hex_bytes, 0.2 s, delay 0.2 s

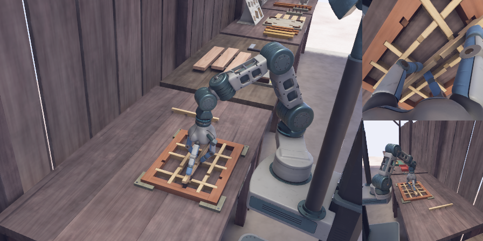R 108 819 1124, -1 100 1, -92 -2 39, 8, tips 0 -12 157, 121 0 141, 0 15 157, -120 0 142. Base. Camera 876, 2 50 86, 100 -4 0

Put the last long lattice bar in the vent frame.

8027FF80D800800800FFF800800800800800800800800800800800800800800800
